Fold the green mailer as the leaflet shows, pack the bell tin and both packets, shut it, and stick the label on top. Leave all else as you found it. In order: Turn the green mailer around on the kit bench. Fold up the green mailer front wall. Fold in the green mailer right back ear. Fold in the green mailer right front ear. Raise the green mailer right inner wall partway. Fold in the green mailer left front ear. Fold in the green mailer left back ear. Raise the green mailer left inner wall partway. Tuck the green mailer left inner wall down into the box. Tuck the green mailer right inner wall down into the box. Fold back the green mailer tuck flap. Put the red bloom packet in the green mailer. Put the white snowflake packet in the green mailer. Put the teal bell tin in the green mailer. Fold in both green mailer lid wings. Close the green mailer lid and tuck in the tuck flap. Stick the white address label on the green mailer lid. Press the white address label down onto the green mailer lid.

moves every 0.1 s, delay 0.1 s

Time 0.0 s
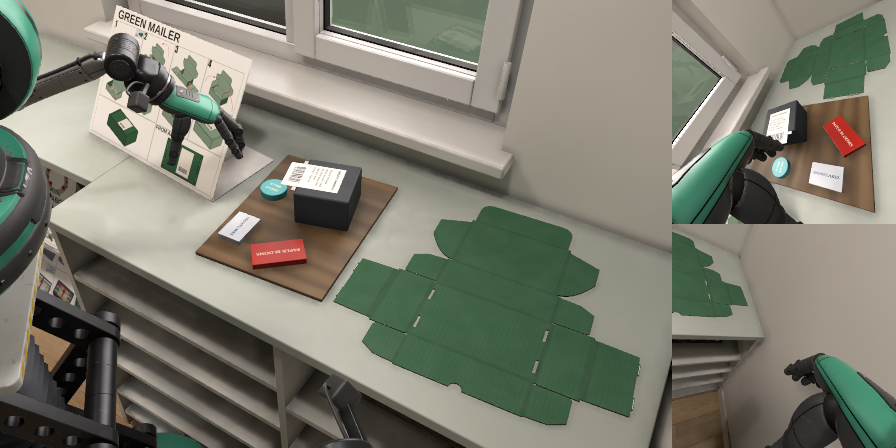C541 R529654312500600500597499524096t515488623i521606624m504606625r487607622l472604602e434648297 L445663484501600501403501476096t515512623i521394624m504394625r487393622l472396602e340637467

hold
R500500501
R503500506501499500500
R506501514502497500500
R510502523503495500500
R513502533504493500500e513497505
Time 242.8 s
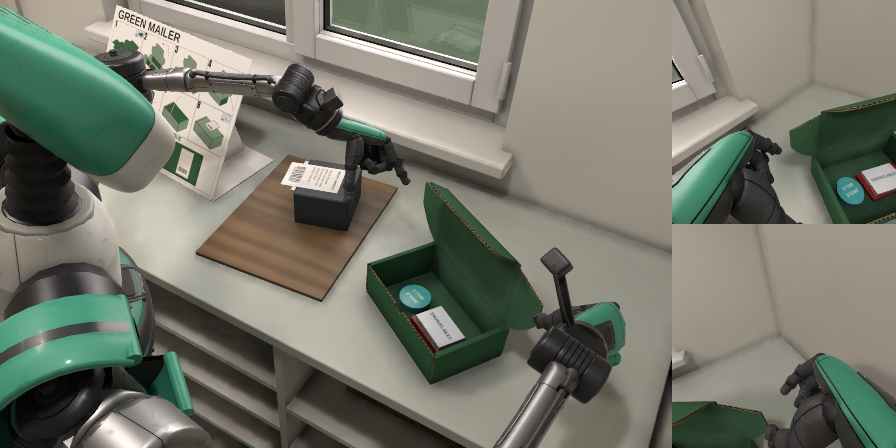C541 R578661391484569570597500523024t515519624i515574626m506543574r490540566l479539559e506617288 L521666467523587456412500453070t515512623i516397625m506457574r490460566l479461559e407637503

Rt500503500i500496499 L514496506495497497500t500489501i499507501
Rt501508499i501491498m500500498r500500498l500501499 L517495507494496496500t500485501i500511500e507500499
Rt500501500i500498500m500501500r499500500l500501500 L516496508493496496500t500487500i500508499
Ri500502501m500500501r500500501l500500501 L516495507493496495500t500488500i500505499
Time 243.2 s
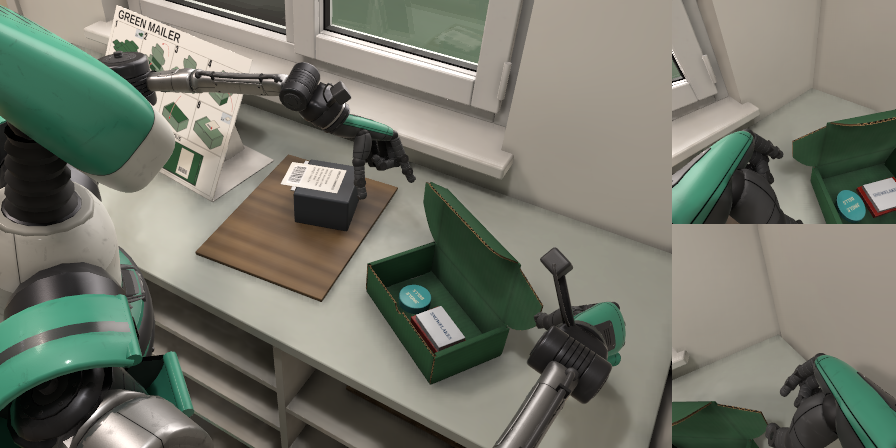C541 R578661391484569570597500523019t515522624i516570625m506543574r490540566l479539559e506617288 L526665468528583452414500450056t515502624i515405627m506457574r490460566l479461559e409638503

Ri499504501m500500501r500500501 L516496507494496496500t500487500i500506499
R500499500 L517495508494496496500t500486500i500512500
L517495507494496496500t500488500i500511500
L517496507494496495500t500497500i500512500
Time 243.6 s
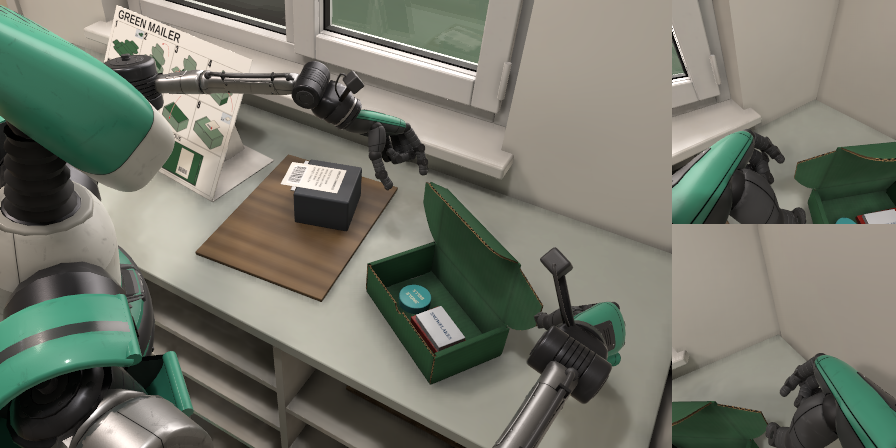C541 R578661391484569570597500523021t515522624i515572625m506543574r490540566l478539560e506617289 L534662472537575445417500444031t515484624i515418625m506457574r490460566l479461559e414640502

L515496506494496496500t500499500i500505500
L509497504t500499500i500505500
L503498501499499499500t500497500i500503500
Lt500495499i500508499r500500499
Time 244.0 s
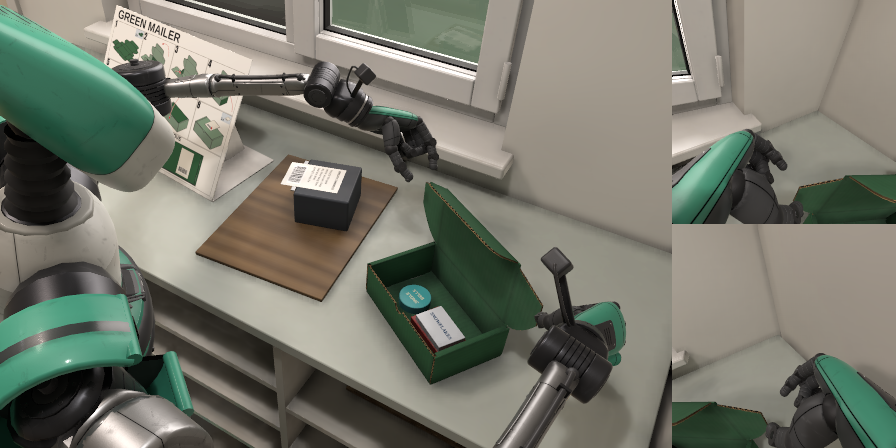C541 R578661391484569570597500523021t515522624i515572625m506543574r490540566l478539560e506617289 L540661474542570442419499441025t515481624i515425625m506457574r490460566l479461559e416641501

Lt500499500i500501500r499500500
R499500502 L500501499r500500501
R496505511 L502505494500499500500r500500501
R492510521500499500500 L503509488500498500500
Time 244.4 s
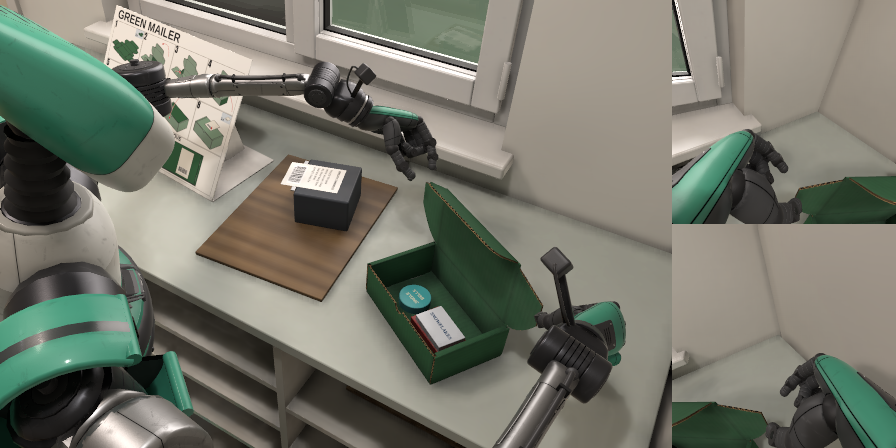C541 R578661391484569570597500523021t515522624i515572625m506543574r490540566l478539560e506617289 L540661474542570442419500441021t515478624i515428625m506457574r490460566l479461559e416641501

R490512524 L505511483
R490511520 L507511482
R492506514 L506507484
R494503509e503493507 L504503489
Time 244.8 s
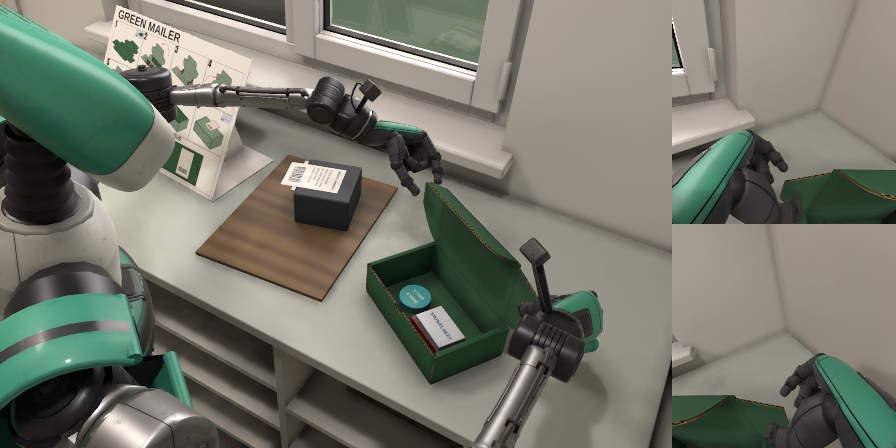C541 R574666400483569570597500524021t515522624i515572625m506543574r490540566l478539560e509616293 L542665467543570443420500440022t515479624i515427625m506457574r490460566l479461559e419643500

R497500505 L502500494
hold
hold
hold
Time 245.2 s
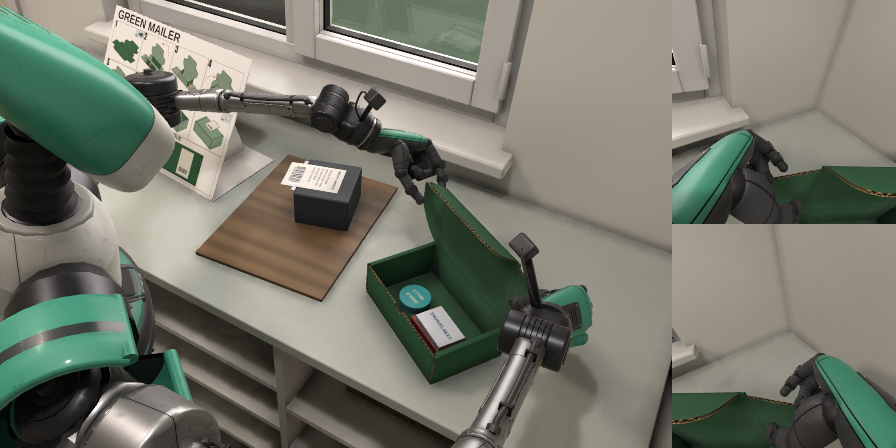C541 R573667403483569570597500524021t515522624i515572625m506543574r490540566l478539560e510614295 L543666464543570443420500439022t515479624i515427625m506457574r490460566l479461559e421644499

Rt500505500i500495500 Lt500494500i500505500
hold
Ri500495500 Li500505500
Rt500503500i500495500 Lt500496500i500505500
Rt500503500i500495500 Lt500496500i500505500
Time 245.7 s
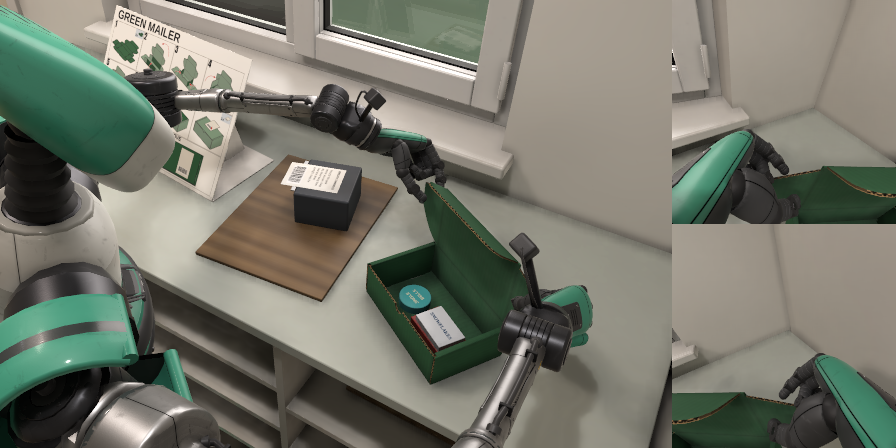C541 R573667402483569570597500524013t515527624i515566626m506543574r490540566l478539560e510614295 L543666465543570443420500439013t515473624i516433626m506457574r490460566l479461559e421644499

Rt500503500i500495500 Lt500496500i500506500
Rt500504500i501494500 Lt500496500i500506500
Rt500504500i501494500 Lt500496500i500506500
Ri501494500 Lt500496500i501506500
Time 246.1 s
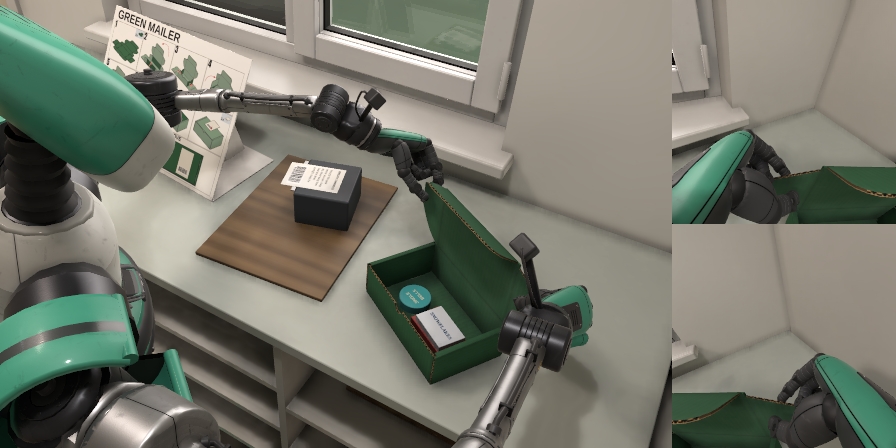C541 R573667402483569570597500524005t515531624i516559626m506543574r490540566l478539560e510614295 L543666465543570443420500439004t515468624i516440626m506457574r490460566l479461559e421644499

Rt499504500i500494500 Lt500495500i501506500
Ri500494500 Lt500495500i501506500
Rt500504500i501494499 Lt500495500i500504500
Rt500504500 Lt500495500i500500499
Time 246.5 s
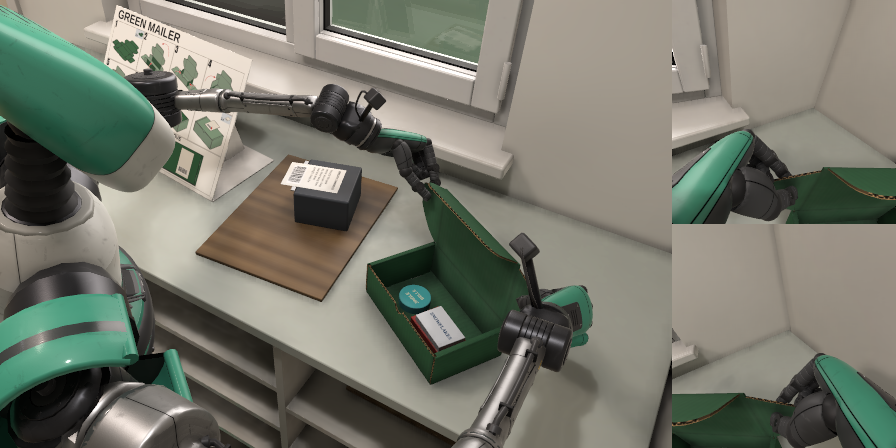C541 R573667402483569570597500524000t515534624i516554626m506543574r490540566l478539560e510614295 L543666465543570443420500439000t515463625i517445626m506457574r490460566l479461559e421644499

Rt500504500i500498499 Lt500495500
Rt501505498i501495498 Lt500493498i501510497r500500499
Rt502517493i503481492m500500498r500500497l501501498 Lt502482492i504524491m500500498r500500497l500499498
Rt504528487i506470484m500500497l501500497 Lt503472485i507536482m500500497l501500497
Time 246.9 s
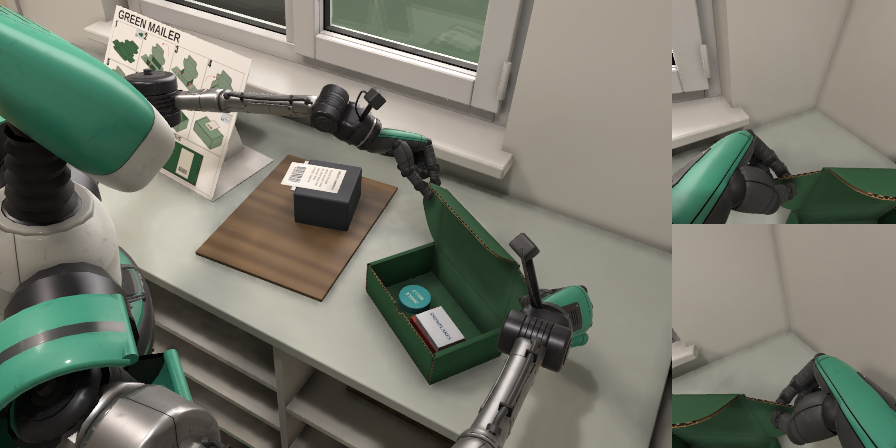C541 R573667402483569570597500524000t515537624i517551625m506543574r490540566l479539560e510614295 L543666465543570443420500439000t515460625i516447626m506457574r490460565l479461559e421644499

Rt504531484i506468480m500500497r500500497l501500497 Lt504468482i507536479m500500497r500500497l501500497
Ri506468481m500500497r500500497l501500497 Lt504466482i507534480m500500497r500500497l501499498
Rt505531484m500500497r500500497 Lm500500497r500500497l501500498
Rm500500497r500500497l500500498 Lm500500497r500500497l500500498
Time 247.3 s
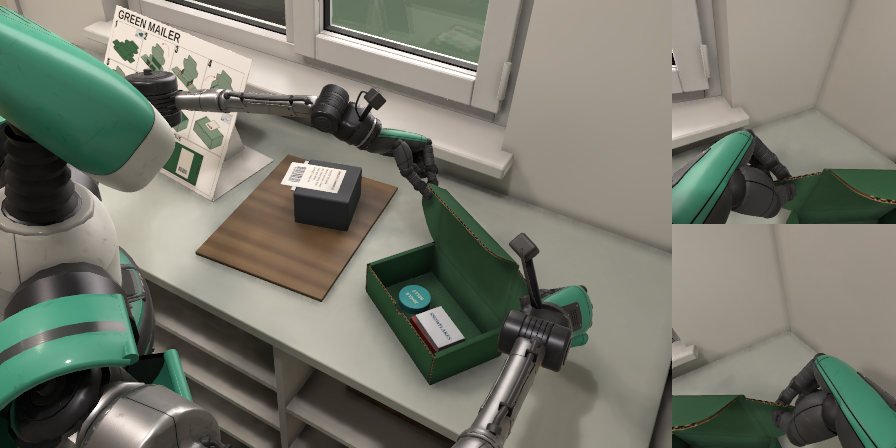C541 R573667403483569570597500524000t515538623i517549625m506544570r490540562l479539556e510614295 L543666465543570443420500439000t515460624i517449626m506457570r490460562l479460556e421644499

Rm500500497r500500497l500500498 Lt505466482m501500497r500500497l500500498
hold
Rm500500497r500501497l500501498 Lm500500497r500499497l500499498
hold
Rm500500497l500501498
Lm500499498r500499499l500499499
Rm500501498r500501499l500501499
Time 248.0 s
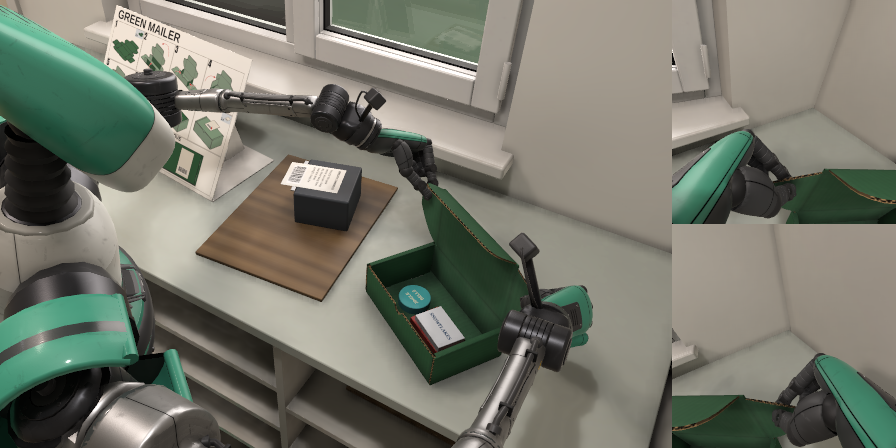C541 R573667402483569570597500524000t515538623i517549625m506544564r490541557l478541552e510614295 L543666465543570443420500439000t515460624i517449625m506457564r490459557l479459552e421644499

R499499500500501500500 L499500500500499500500
R498500499499506500500e499497498 L498500499500494500500m500499499r499499499l500499499e498498501
R496500498499511500500m500501500r499501499 L496500498500489500500
R493500498500515500500 L494500496500485500500
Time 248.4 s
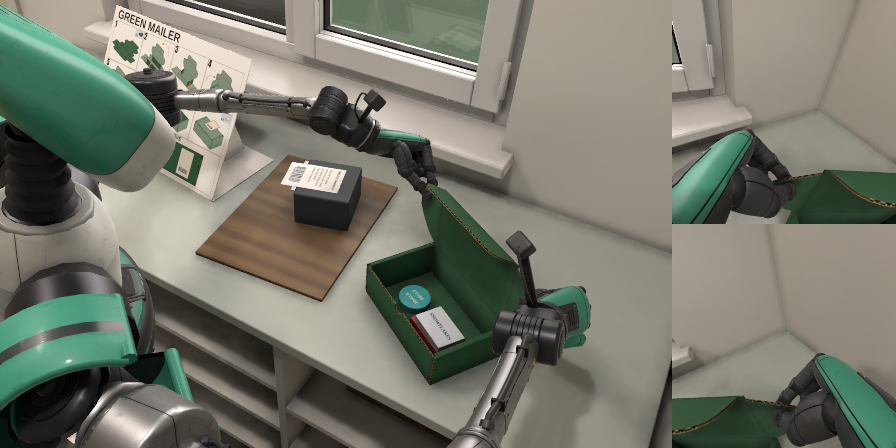C541 R573667402487570570598500518000t515538623i517549625m506545563r490542557l478541551e509613295 L543666464547570446424500435000t515460624i517449625m506455563r490458556l478458551e420644499

R492500498500518500500 L493500495500482500500
R491500498501520500500 L493500493500481500500
R490500499501520500500 L493500492500481500500
R488499501500519500500 L492500490500481500500
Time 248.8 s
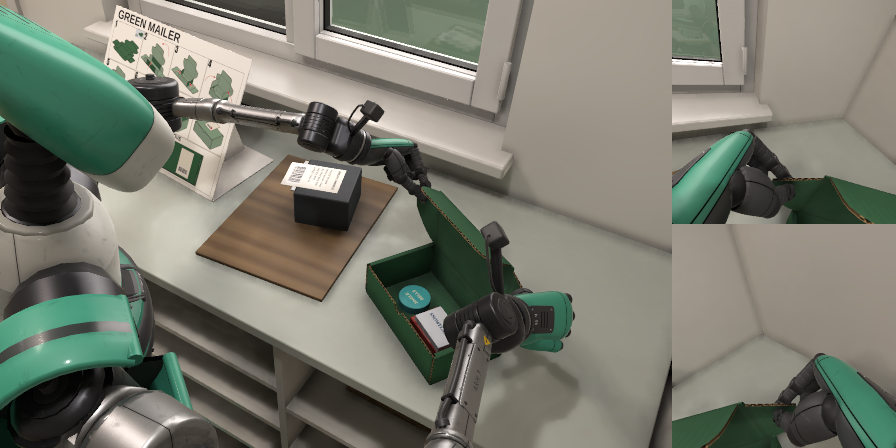C541 R570667401506570572600500492000t513539623i517549625m506545563r490542556l478541551e508616292 L540666463559570459443500418000t514460624i517449626m506455563r490458556l478458551e421646498

R486499503500518500500 L493500488500482500500e518506492
R486499505500516500500 L495500486501484500500
R486500507500514500500t509529486i507467480r500501500 L497500484501486501500t508467483r500499500
R487499510500510500500 L498500484500490500500
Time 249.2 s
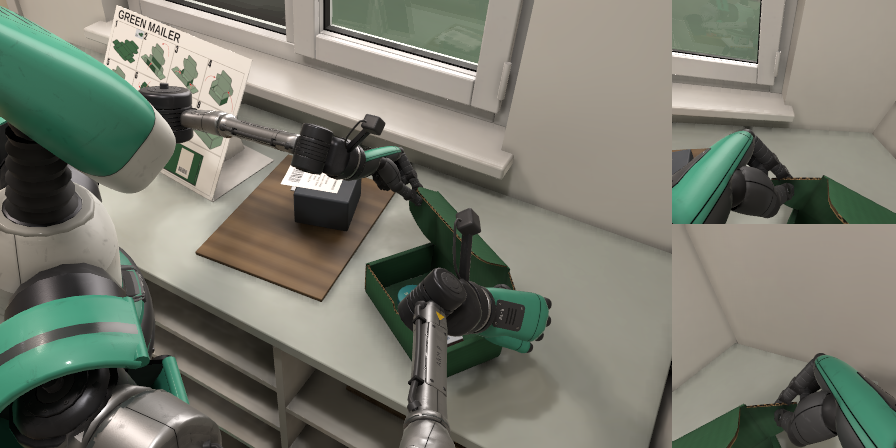C541 R566667401526570567593500464000t513540622i517550625m506545563r490542556l478541551e511618296 L537666460568570478470500405000t514458623i517448626m506455563r490458556l478458551e429650494

R488500510500505500500 L499500485500494500500
R491500508500502500500e504496510 L500500489
hold
hold
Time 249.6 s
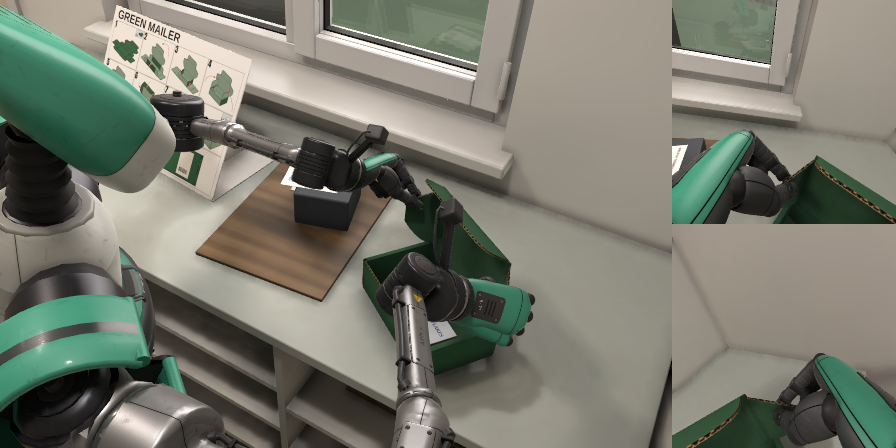C541 R563666403531569565591500458000t514540623i517550625m506545563r490543556l478541551e512617300 L537666457570569483476501403000t518460624i516448626m506455563r490457556l478458551e432651492

hold
R495501506t507527487i507469482 L502500492t502469484i507533482
R492501510t507523490i506473485 L502500487t502473487i506530485
R491501512500501500500t506520491i505475487 L503500485499499500500t501475488i506527486
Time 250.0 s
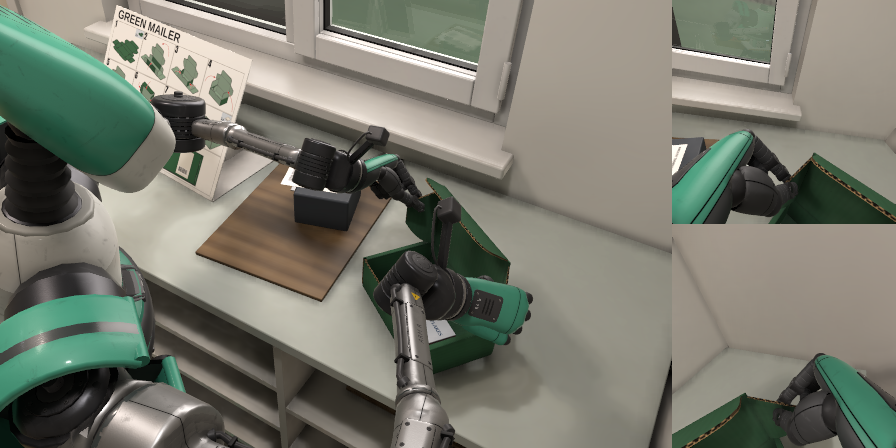C541 R562667404531569565590500457000t515539623i517551625m506545563r490543556l478541551e513617301 L537666455570570484476501403000t519460624i516447626m506455563r490457556l478458551e433652491

R492500513500504500500t505519492i505477488 L504500485499497500500t500477490i505526488
R492501513500505501500t502519492i504478489 L504501486499496501500t499478491i505525489
R492501512500504501500t500519492i504479490 L504501486500497501500t499479491i505524489
R492502511500503501500t499518493i504479490 L504502486500497500500t498480492i504524490
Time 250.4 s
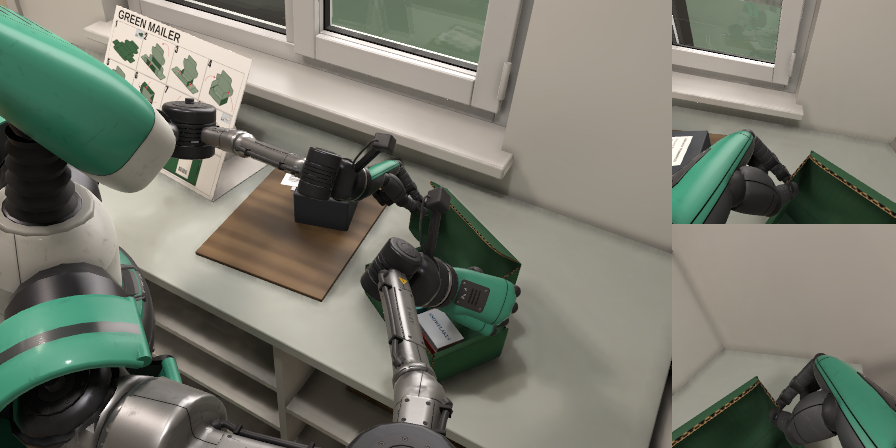C541 R560667407537569562586499450000t519538624i516552626m506545563r490543556l478541551e515617307 L538666452571570489484501401000t519460625i516446626m506455563r490457556l478458551e439653487

R492502511500502501500t498516494 L503503487499498500500t497480492
R493501510i504478490 L502503489t496481492i504524490
Rt496515494
Lt495482492i504524490
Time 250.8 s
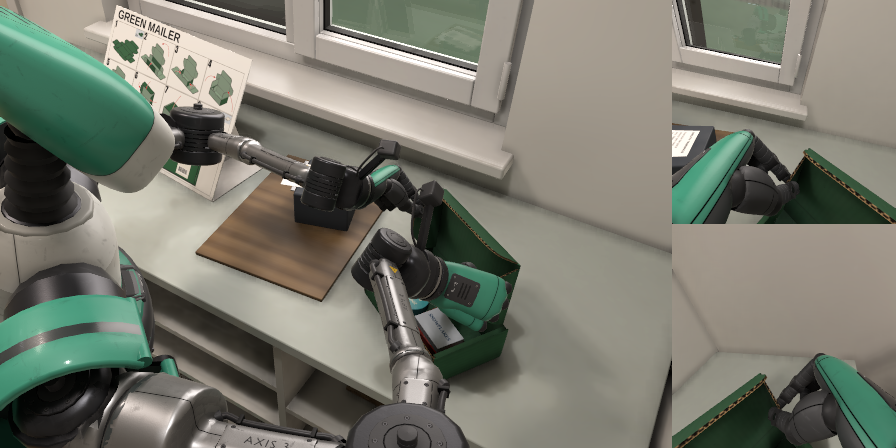C541 R559667408540569560584499446000t520538624i516554626m506545563r490543556l478541551e516617310 L538666450572569493489501401000t520460624i516445626m506455563r490457556l478458551e441654485

hold
R495502506501497501500t495514495 L502503492499503500500t495483493
R489506504502497500500 L496507490499503499500e498501501
R483510500 L489511487
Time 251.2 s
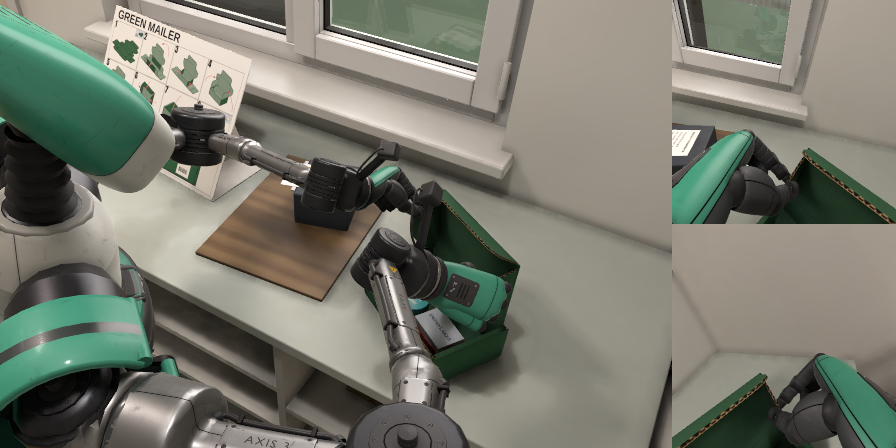C541 R558667408540569560584499445000t520537624i516554626m506545563r490543556l478541551e516617310 L538666450572569493490501401000t519460624i516445627m506455563r490457556l478458551e442654485

R481514499503496500500t494515494e498516491 L487515486498504498500
R482516499504496499500e498523489 L488516487498504496500
R484518498505496499500e497523488 L488519489498505496500
R486520497505495499500e495524485 L489521491497505496500
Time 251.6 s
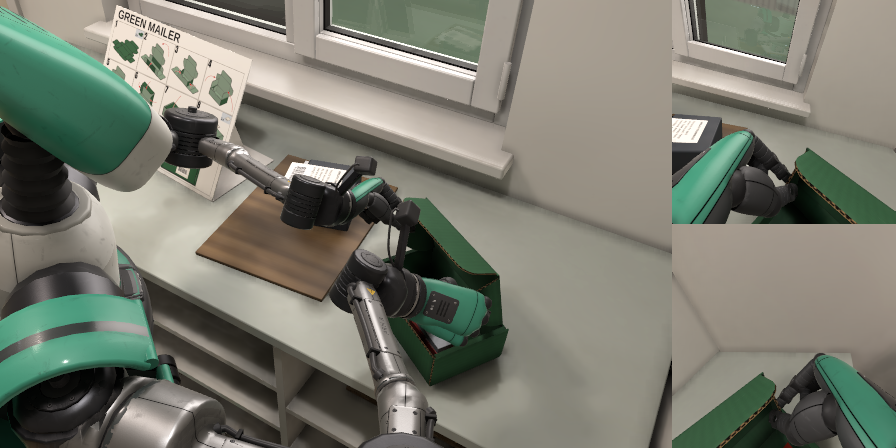C541 R552671405542565564584499446000t517536624i517554626m506545563r490543556l478541551e515623307 L532670447576565493489502401000t517461625i516445627m506455563r490457556l478458551e438656486

R489521496505495499500e492525484 L490521494497505496500
R490522496504494499500e491524484 L491522495498506496500
R493523496504494499500e490522484 L492523497498507496500
R495523497504493499500e489520484 L493523498498507497500
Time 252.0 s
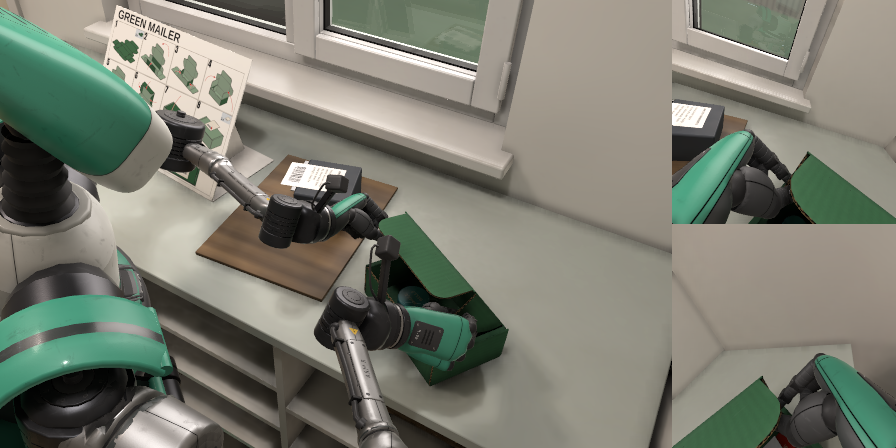C541 R548678401542558570586499449000t515534624i517552626m506545563r490543556l478541551e512633300 L527677446581558489485501401000t514463625i517445627m506455563r490457556l478458551e430659489

R496520498503494500500t500519493e490517487 L496520498498506498500
R496519499502495500500e491516490 L497520498498505499500
R497518501e493515494 L498519498498504499500
R497516502501497501500e495512497 L499516498t502477492i503522491
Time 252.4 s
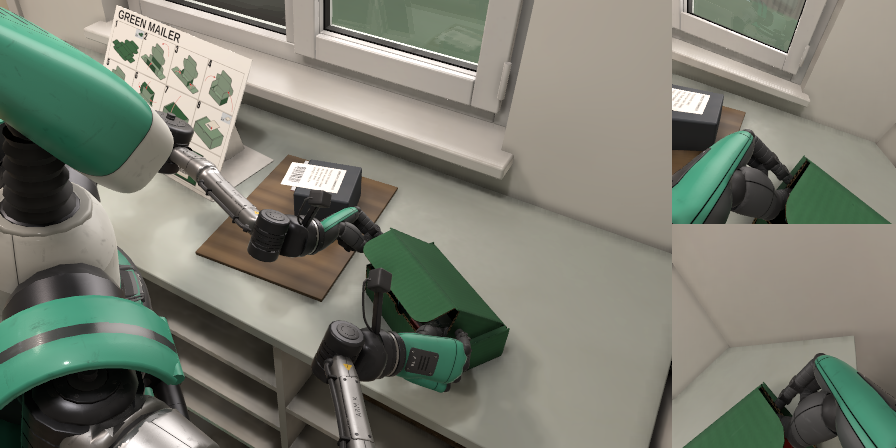C541 R546684399540553575588499453000t512533624i517551625m506545563r490543556l478541551e508640294 L524683445583553484480501402000t513465625i517447626m506455563r490457556l478458551e424661491

R498512503t503521493i503481491 L500512498499503501500
hold
hold
Lt503475491i502520492
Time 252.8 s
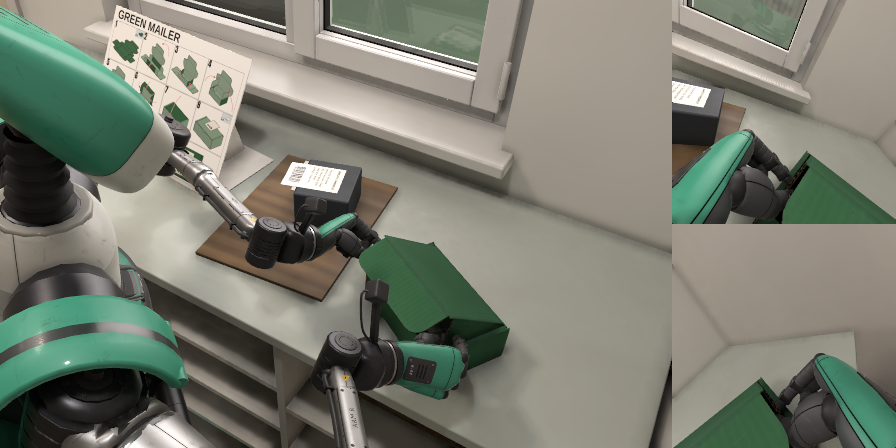C541 R546687399540552576589499454001t512532625i517550625m506545563r490543556l478541551e507643293 L524686445584552483480501402000t513466626i518447626m506455563r490457556l478458551e422662491

R499505504t504522493i503482492
R499507504 L501507498
R499509503 L501509498t504475491
Re498505500
Rt505522493
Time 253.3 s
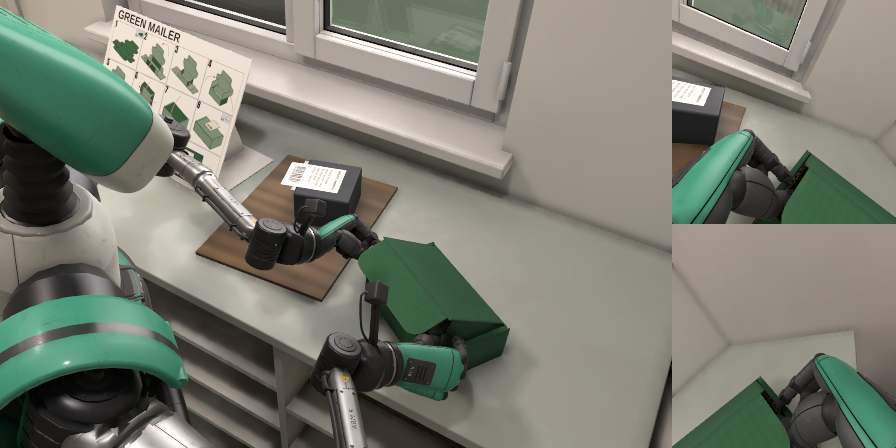C541 R546688399540552576589499454001t513532625i518551625m506545563r490543556l478541551e506645293 L524687445584552483480501402000t513466626i517447626m506455563r490457556l478458551e422662491

hold
Lt505475491
R500503504t503517495i501486494 L502503499t504481494i501515495
R500498504498498502500t501506499i500495499e500501500 L502498499500502503500t501493499i500505499
R501492504t500499500i501501500e498502498 L503492500500502504500t500501500i501499500
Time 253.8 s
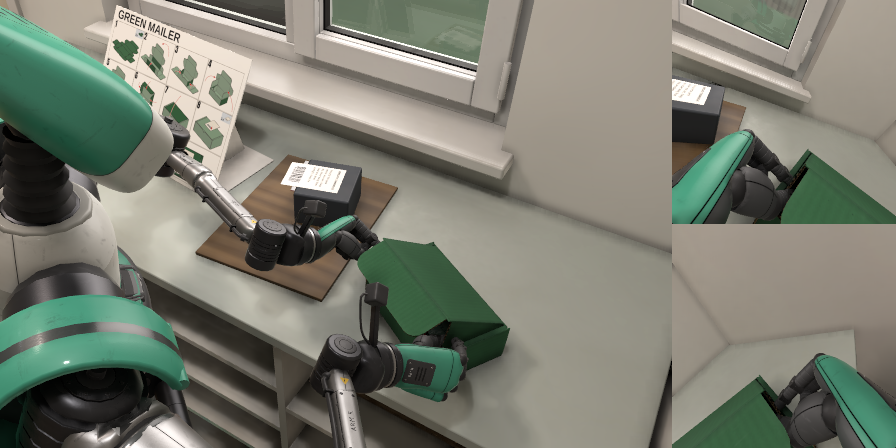C541 R546688399540552576589499454001t513532625i517550625m506545563r490543556l478541551e506645293 L524687445584552483479501402000t513467626i517448626m506455563r490457556l478458551e422662491

R502490503497498502500t500499500i501501500e499500498 L503489500500502504500i501498501
R502490502497498502500t500498500i501501500 L503490500500502504500t500501499i501497500
R502492502497499502500t499498500i500502500 L503492500t499501499i500497500
R502492502498500502500t499495499i499507499m500499502r500499501l500499501 L503492500500501503500t499504499i498489501m500501502r500501501l500501501
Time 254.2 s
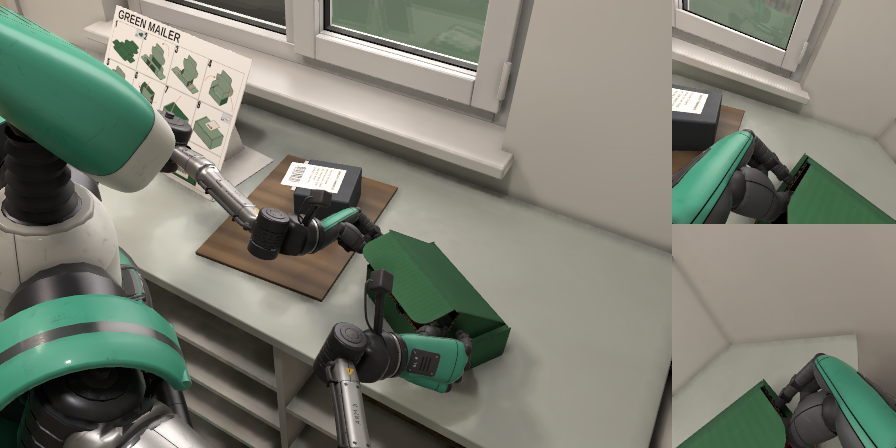C541 R547683400537555574590500455005t514530625i517554626m506545563r490543556l478541551e506644293 L525683446581556482478500402004t514470626i518446626m506455563r490457556l478458551e423660491

R501495502t500491499i498516499m500499505r500498504l500499504 L502495500t500508498i498485498m500501506r500500503l501502504
Rt501493499i498519498m500499503r500499503l500499503 Lt501510499i497478498m500502507r500501504l500501503
R500501500499499500500t501497500i498513499m500499506r500499507l501499506 Lt501505499i498483497m500502505r500503504l501502505
Rt501501500i499503500m500499506r500499505 Lt501500500i499495499m500501504r500502506l500500503
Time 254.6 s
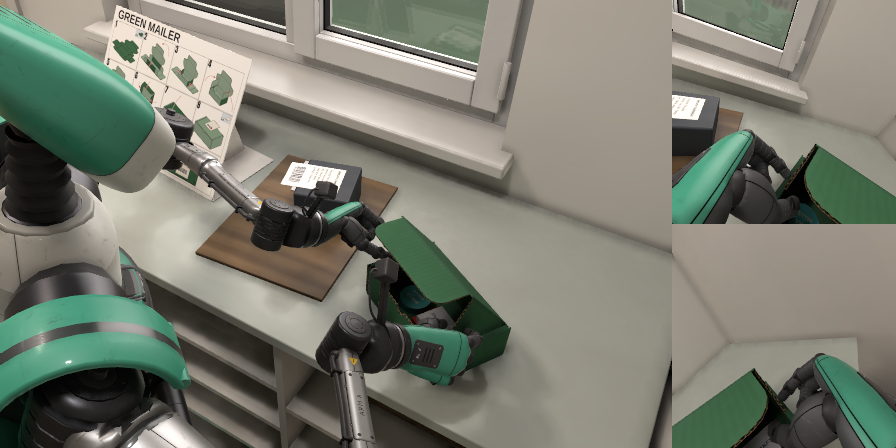C541 R547682401537557574589500455018t514523624i516567625m506544567r490541559l478540554e507644293 L525681446580557481478499403016t514476624i516434626m506456568r490458559l478459554e424659491

Rt501502500i500498501m500500506r500499505l501499504 Li500504500m500499504l500500503
Ri500497501m500500504r500500502 Lm500499504l500500502
Rr500500502 Lt500499500r500500502
hold
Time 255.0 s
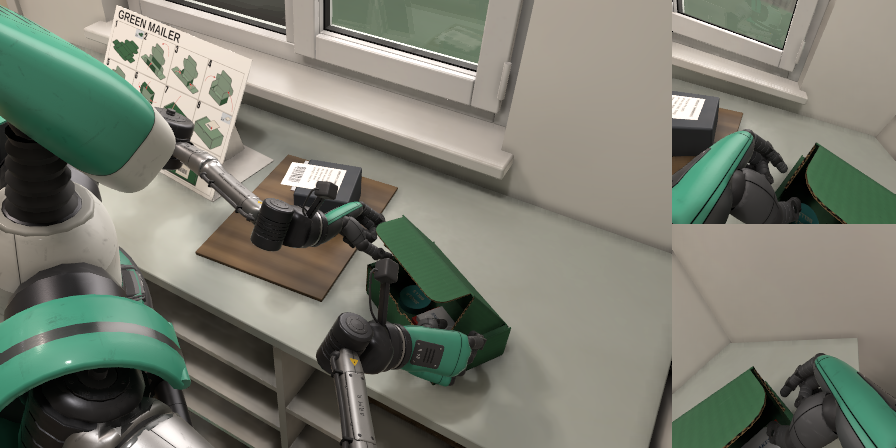C541 R547682401536557574590500456018t515524624i515571625m506543573r490540565l479539559e507644293 L525681446580557481478499403019t515477624i515429625m506457573r490460565l478460558e424659491

L500501501l501500501
hold
L500500500
Ll500501501
hold
R499499500 L499499500
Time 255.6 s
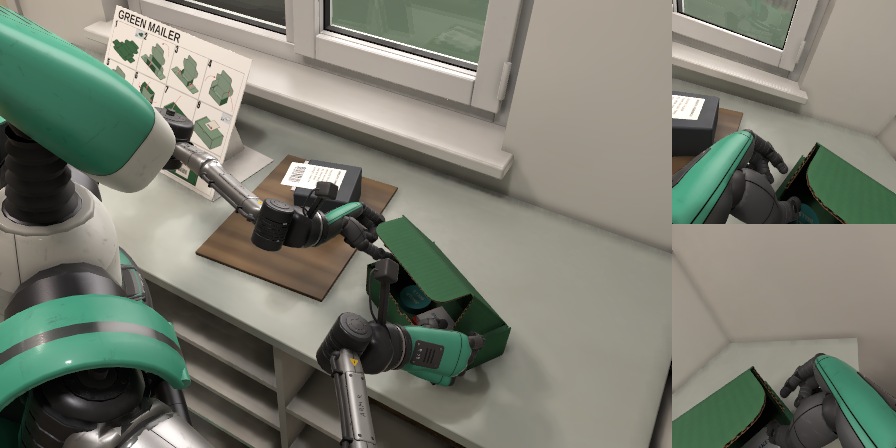C541 R547682401536557573590500456017t515524624i515570625m507543574r490540566l479539559e507644293 L525681446580557481478500403018t515476624i515430625m506457574r490460566l478461560e424659491

R497498499 L497498499
R493496497 L493496497
R488493494 L488493494
R484491492 L484492492e497497503
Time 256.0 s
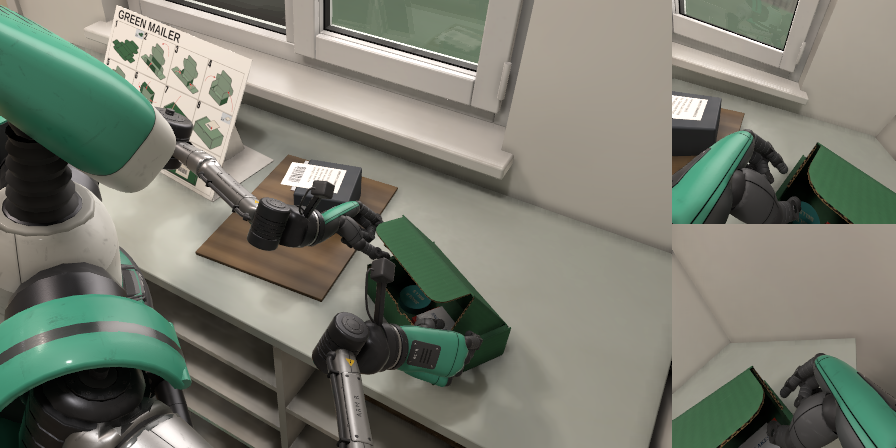C541 R545681400536557573590500456017t515524624i515570625m507543574r490540566l479539559e506644292 L523680445580557481478499403018t515476624i515430625m506457574r490460566l478461560e424659492

R482492491500499500500 L482492491501501500500
R486494492500497500500 L484493494501503500500
R492496492500495500500 L489496500500505500500
R500497489500491500500 L492497508499509500500
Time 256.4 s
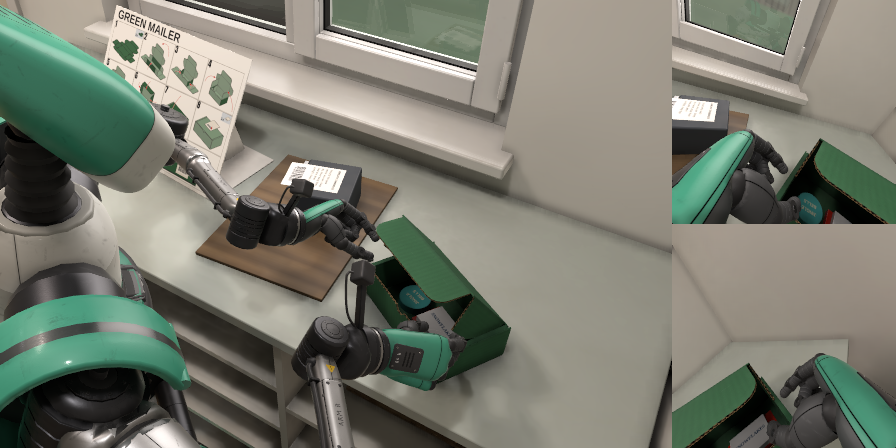C541 R539678396534557574591500458017t515524624i515570625m507543574r490540566l479539559e504642288 L517677442579558480475500403018t515476624i515430625m506457574r490460566l478461560e421658493

R507497482500487500500 L491497518499513500500
R508496482500488500500 L491497517500512500500
R504497490500493500500 L494497509500507500500
hold
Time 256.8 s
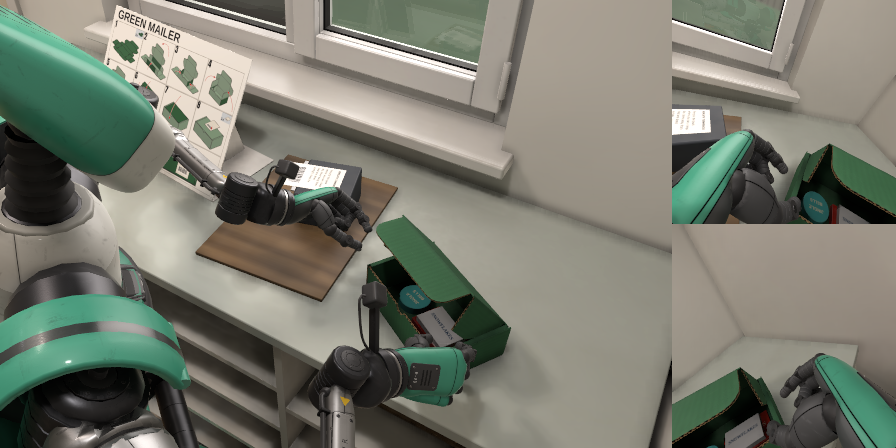C541 R540677390522557579596500473017t515524624i515570625m507543574r490540566l479539559e495635276 L513676447575558467460500408018t515476624i515430625m506457574r490460566l478461560e407650500

hold
R501500500
hold
hold
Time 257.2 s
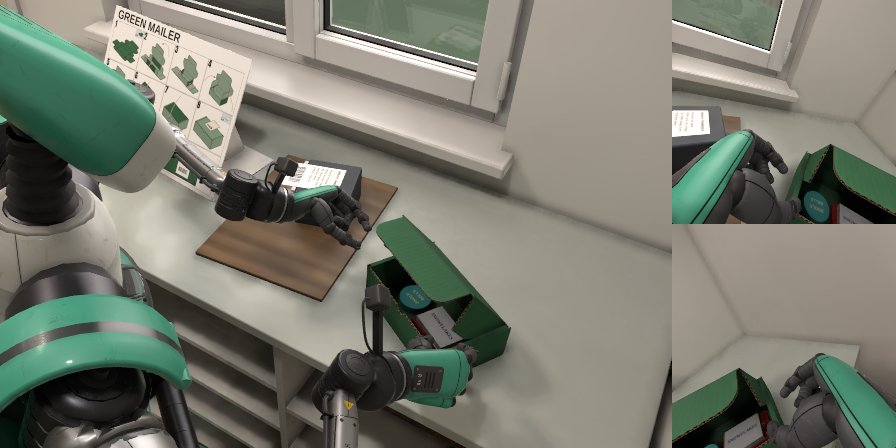C541 R541677390521558579596500474017t515524624i515570625m507543574r490540566l479539559e495635276 L513676448575558467459500409018t515476624i515430625m506457574r490460566l478461560e407650500

R499499499
hold
R500499500
L499499499
hold
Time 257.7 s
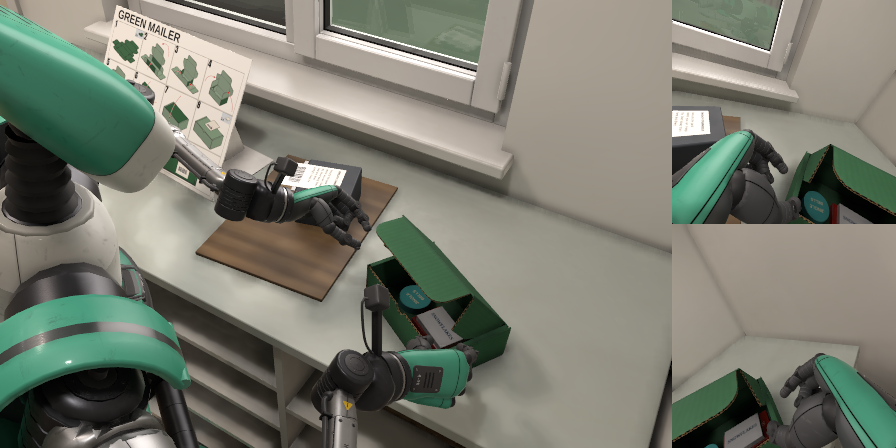C541 R541676390522558579596500474017t515524624i515570625m507543574r490540566l479539559e494635276 L513676448575558467460500409018t515476624i515430625m506457574r490460566l478461560e407650500

R501500498500499500500t500496500i500503500 L499499502500501500500t500504500i500496500
R507497490500491500500t500492500i500507500 L498497512500508500500t500510500i500490500
R515492483499484500500t500493500 L497495522501516501500
R521480484494484501500 L505496521504517505500
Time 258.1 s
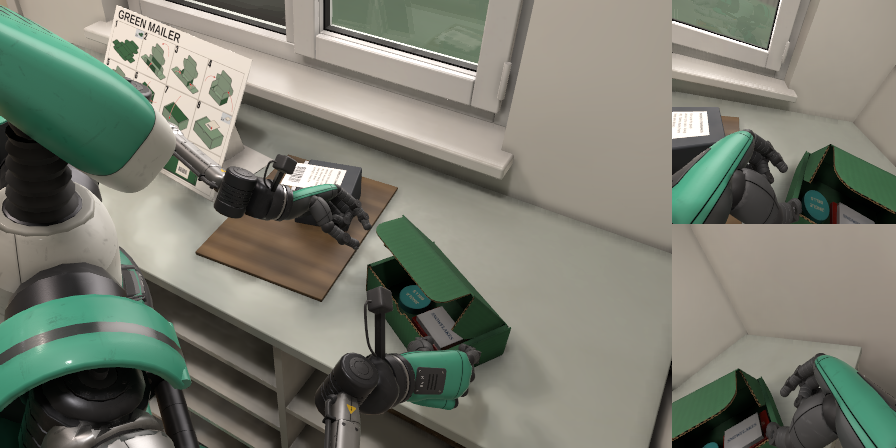C541 R542676388517558580598500479022t515521624i515573625m506543574r490540566l479539559e492634274 L513676449573558463455500411023t515480624i515426625m506457574r490460566l478461560e403647501

R524470492489488501500 L516500516507515509500
R522468499488489499500 L524503512509513511500e518492502
R516472503488488497500 L525504511509513511500
R507475506490487495500 L522503507509514510500
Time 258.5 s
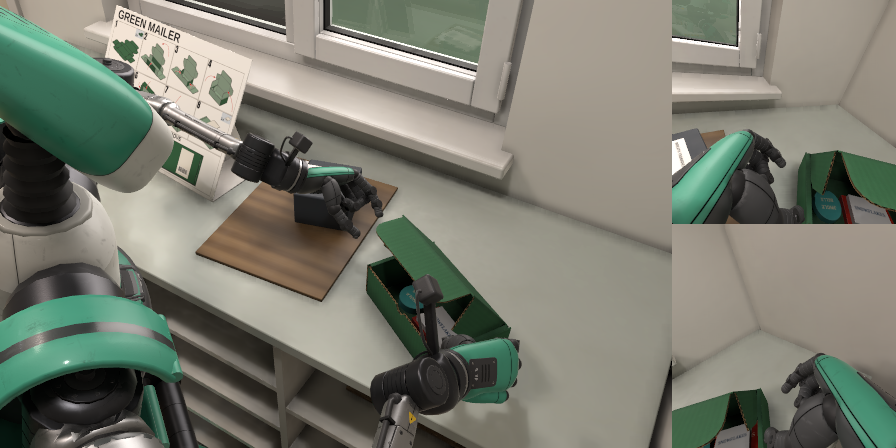C541 R550666384502567574600499498028t515517624i515577625m506543574r490540566l479539559e490629271 L517676456556569454436501423033t515486624i515420625m506457574r490460566l478461560e401640503

R500479508491487493500 L519504502509515509500
R497482509492487492500 L517505497508516507500
R496483510493487492500 L516507494508516505500
R496483510493487492500 L516508492507517504500
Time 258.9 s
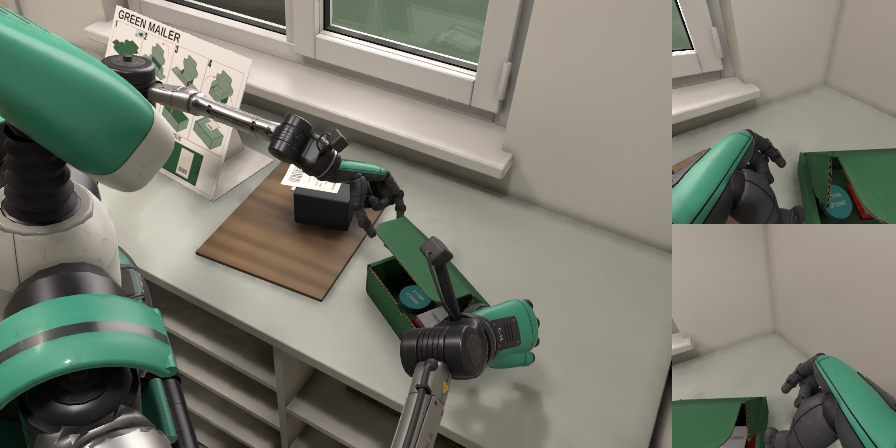C541 R551657387496577564598491518028t515516624i515577625m506543574r490540566l479539559e493627274 L525679457536581453421500439033t515486624i515420625m506457574r490460566l478461560e411639502

R495485510493488492500e508494507 L514507491506516504500
R497490506496492495500 L508504494504510502500
R499496502499497498500 L502500498502504501500
L500499500
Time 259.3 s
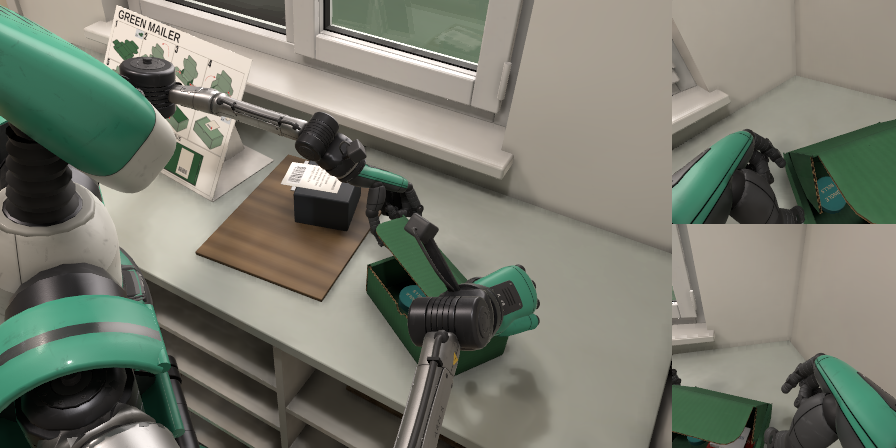C541 R550652390494583556592483535028t515516624i515577625m506543574r490540566l479539559e496625276 L531682454521587455410500457033t515486624i515420625m506457574r490460566l478461560e420639500

hold
hold
hold
hold
R500501500 L500500501
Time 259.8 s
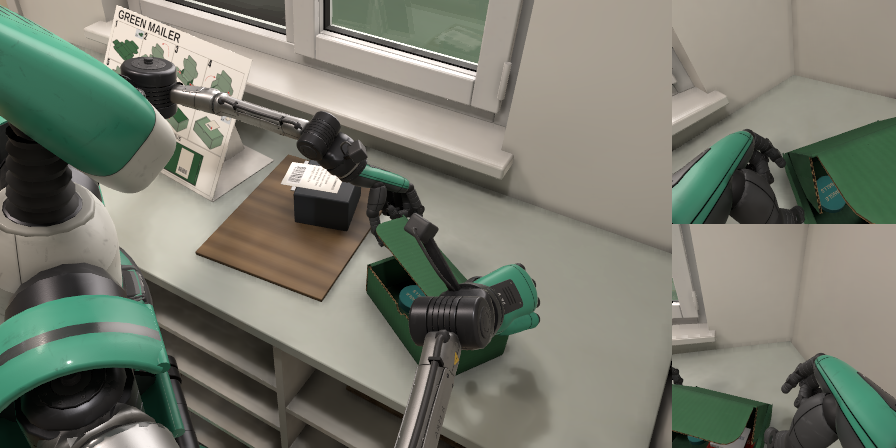C541 R550652390494583556592483535028t515516624i515577625m506543574r490540566l479539559e496625276 L531682454521587455410500457033t515486624i515420625m506457574r490460566l478461560e420639500

hold
hold
L499500500
hold
R498500508497499501500 L500505496500499500500
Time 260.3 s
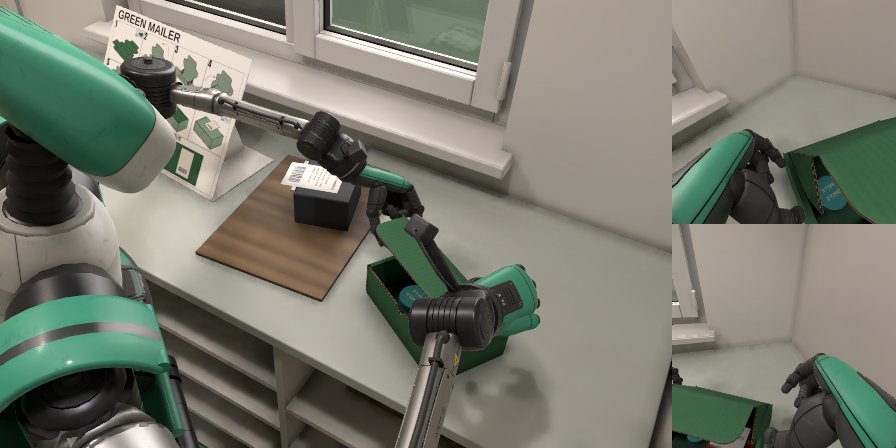C541 R550652390494583556592483535028t515516624i515577625m506543574r490540566l479539559e496625276 L531682454521587455410500457033t515486624i515420625m506457574r490460566l478461560e420639500

R494501521491498504500 L500513491500498500500e504503498
R492502531487497506500 L500518491500498500500e504505498
R491503534485497507500 L500516495e502505498
R491504534485497507500 L499512499500499500500
